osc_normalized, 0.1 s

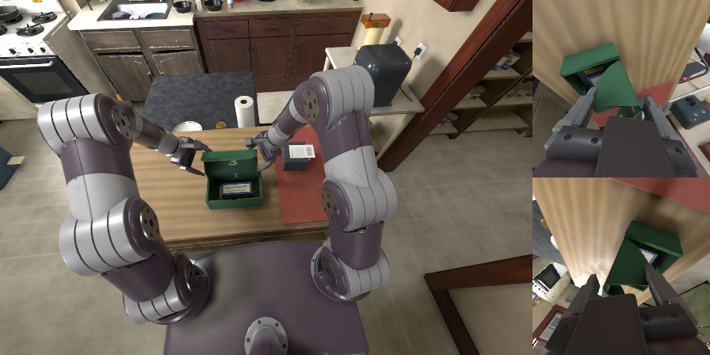R 487 -20 1098, 20 42 -89, -86 -35 -36, 84. L 488 181 1098, 20 -42 -89, 87 -34 36, 84. Base. Head -6 58. Camera 10 -6 1715, 53 -5 -85, -10 -99 0

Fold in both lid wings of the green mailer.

[0.004, 0.004, -0.001, -0.001, -0.001, 0.008, -0.79, 0.002, 0.000, -0.001, 0.000, 0.000, 0.000, -0.79, 0.000, 0.000, 0.000, 0.000, 0.000]
